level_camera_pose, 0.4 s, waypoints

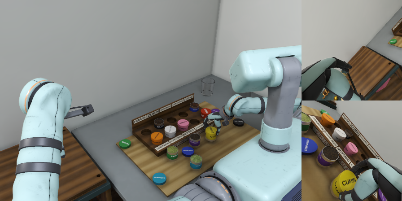R 270 743 947, 0 100 0, -68 0 74, 46, tips 12 10 105, 17 69 105, 3 69 105. L -248 426 499, 0 100 0, 60 0 -80, 81, tips 13 10 103, 18 -89 104, 3 -90 105. Base. Camera 810, -1 52 85, 100 2 0
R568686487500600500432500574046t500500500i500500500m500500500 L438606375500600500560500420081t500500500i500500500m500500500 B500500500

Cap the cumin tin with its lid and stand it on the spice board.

R568688487500600500432500574047t500499500i500501500m500501500
